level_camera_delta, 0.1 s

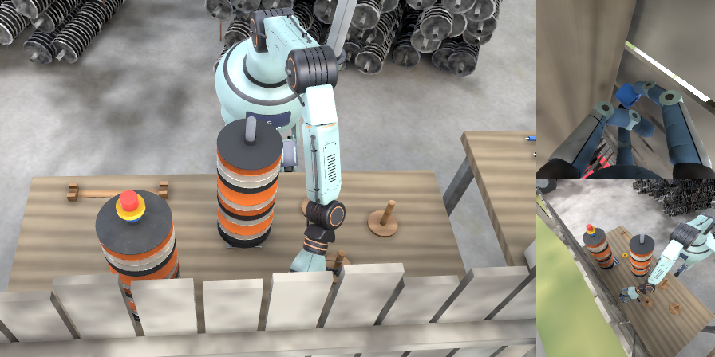R 157 1262 534, -24 61 -75, -18 -79 -58, 34, tips 0 28 102, 21 9 149, -22 9 149. Base. Camera 1335, 6 80 59, 100 -7 0

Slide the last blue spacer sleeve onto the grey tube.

R515457527500488500486t500500499i490498497m510498497
